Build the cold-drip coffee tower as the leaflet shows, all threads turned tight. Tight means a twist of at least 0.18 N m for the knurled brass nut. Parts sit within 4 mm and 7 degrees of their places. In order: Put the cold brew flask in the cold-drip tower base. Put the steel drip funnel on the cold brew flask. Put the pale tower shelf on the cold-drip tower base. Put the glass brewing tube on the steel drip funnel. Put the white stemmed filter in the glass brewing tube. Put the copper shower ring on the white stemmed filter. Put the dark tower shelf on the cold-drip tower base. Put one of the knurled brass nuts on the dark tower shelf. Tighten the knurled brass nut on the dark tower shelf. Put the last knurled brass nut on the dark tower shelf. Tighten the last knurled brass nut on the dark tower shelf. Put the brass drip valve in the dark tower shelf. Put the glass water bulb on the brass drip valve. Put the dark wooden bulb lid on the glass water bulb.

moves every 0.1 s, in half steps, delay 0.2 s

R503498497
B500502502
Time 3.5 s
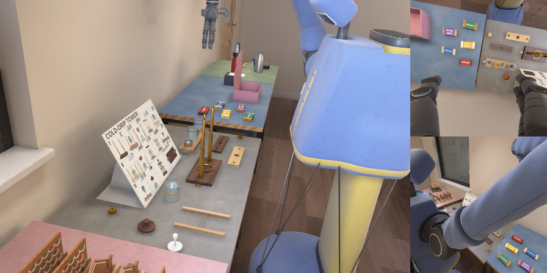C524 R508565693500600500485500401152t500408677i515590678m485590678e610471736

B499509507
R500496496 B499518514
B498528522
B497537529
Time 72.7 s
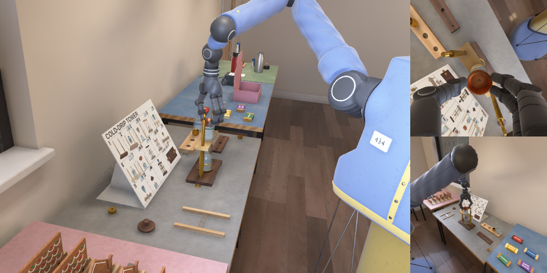C524 R508622572500600500562500421047t500465676i515534678m485534678e590500634

Rt500498500i500502500m500502500
Rt500497500i500503500m500503500
Rt500496500i500504500m500504500
Rt500495500i500504500m500504500
hold
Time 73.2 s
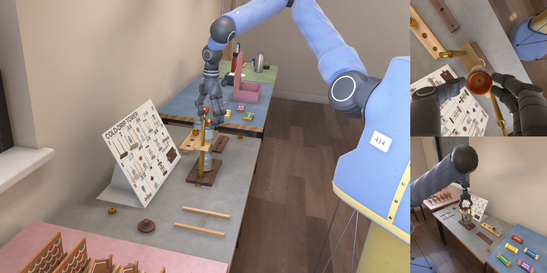C524 R508623572500600500562500421052t500462677i515537678m485537678e590500634

Rt500498500i500502500
hold
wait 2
R503482499
R503466499
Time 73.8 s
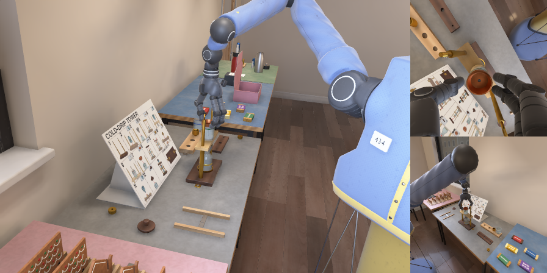C524 R508623572500600500562500421059t500458676i515540678m485540678e590500634

R504454501
R503454508500498500500t500496500i500504500m500504500
R503462525500490500500
R504474545500482500500t500497500
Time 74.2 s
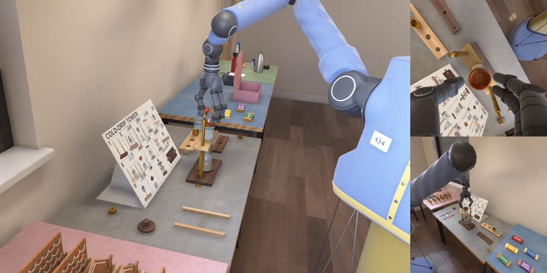C524 R508615573500600500562500422060t500458677i515541678m485541678e594497633

R515498568500476500500
R526520583499470502500
R540544586501470503500
R549560585502472501500
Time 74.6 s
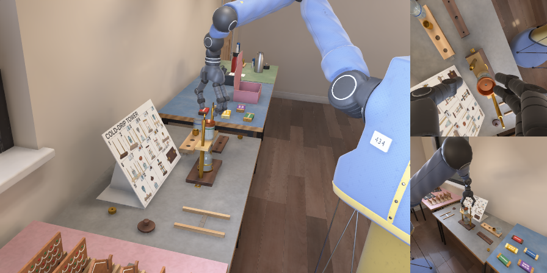C524 R509614583500600500572499431066t500455676i515544678m485544678e600495633

R543570583502476501500
R535576586502478501500
R528580588502480501500
R525580591502482501500
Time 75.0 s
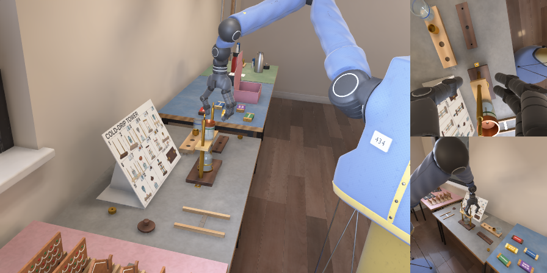C524 R519630604500600499586500448066t500455676i515544678m485544678e614498637

R521578590502484501500
R519580589502484501500
R520582587502482501500
R518582586502484501500
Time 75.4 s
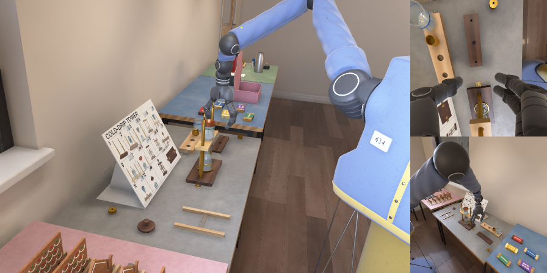C524 R523645621500600499591500459066t500455676i515544678m485544678e616501640

R516576575502486501500
R513568561502488501500
R508552542502492501500
R506532524502496501500
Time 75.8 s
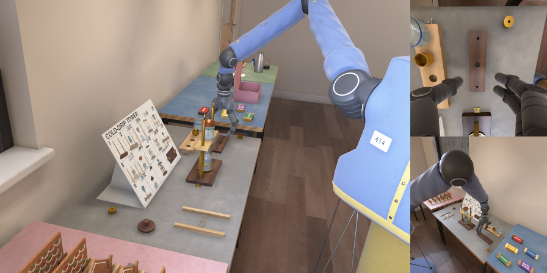C524 R527663639500600499595499470066t500455676i515544678m485544678e614507643

R503514508
R502502501
hold
hold
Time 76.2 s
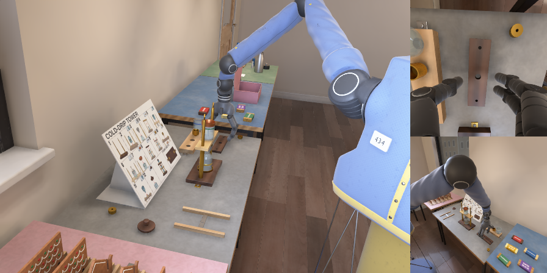C524 R528670643500600500596500472066t500455676i515544678m485544678e611510644

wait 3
R498498499
hold
R499498497
hold
hold
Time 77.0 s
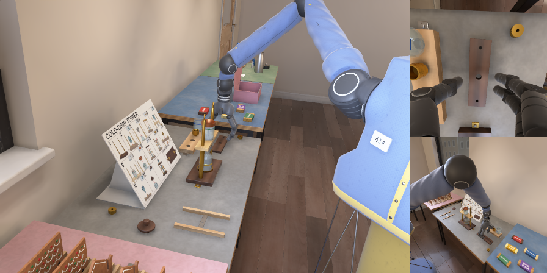C524 R527670643500600500596500472066t500455676i515544678m485544678e611510644

R502508501
R502520501500498500500
R502530501
R503534499t500504500i500496500m500496500
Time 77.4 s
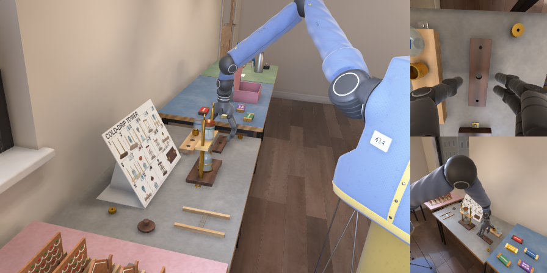C524 R527670643500600500596500472066t500455676i515544678m485544678e610511644

R501530498t500511500i500489500m500489500
R501520498t500503500i500498500m500497500
R503508499t500502500i500498500m500498500
Rt500501500i500499500m500499500
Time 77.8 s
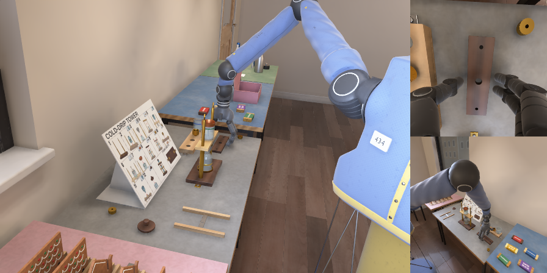C524 R527678643500600500596500473060t500458677i515541678m485541678e607514646

Rt500505499i500495499m500496499
Rt500509498i500493499m500493499
Rt500511498i500492499m500492499
hold
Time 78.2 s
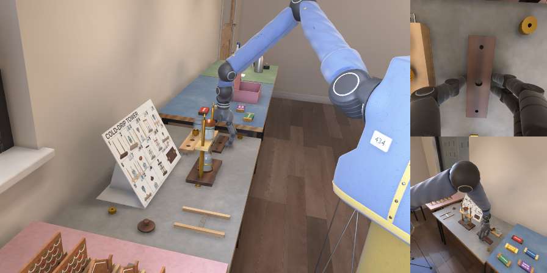C524 R527679644500600500596500473053t500462676i515537678m485537678e606515646

Ri500493499m500493499
Rt500509499i500492499m500492499
R501498498
R501486498t500509498
R501468496
R505440487e524478492
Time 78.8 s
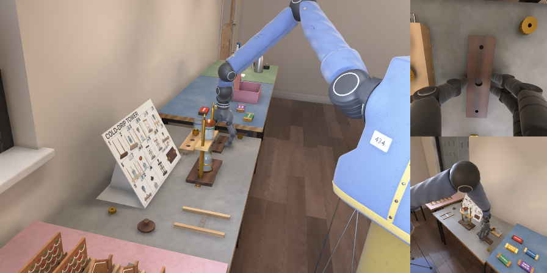C524 R527678644500600500596500473047t500465676i515535678m485535678e607514646

R507416475
R511400459
R515392446
R516392436
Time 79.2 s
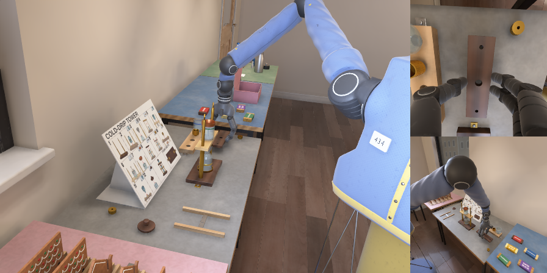C524 R528668641500600500596500473047t500465676i515535678m485535678e612509643

R515396433
R514400430498502499500e539460476
R514402426e536464478
R513406417498500499500
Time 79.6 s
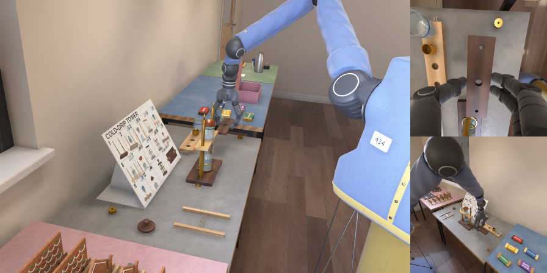C524 R531643627500600501596500473047t500465676i515535678m485535678e624494635

R511410410
R506416406e515486489
R503420403e513538528
R498422400e497556542
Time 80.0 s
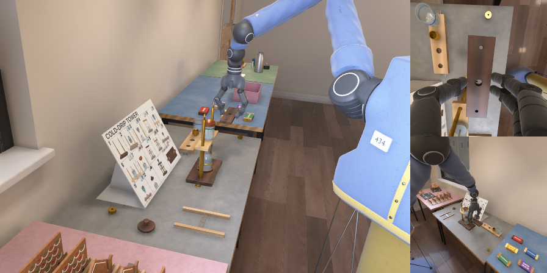C524 R534624610499600501596501472047t500465676i515535678m485535678e631487630

R491428402498498499500e474526518
R477436399
R461444395499498497500
R449462405499496497500
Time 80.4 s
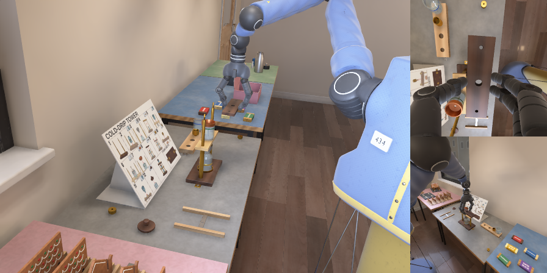C524 R533609590499600501596501473047t500465676i515535678m485535678e628491633

R447478420
R458494443
R474500462496498500500
R488500480
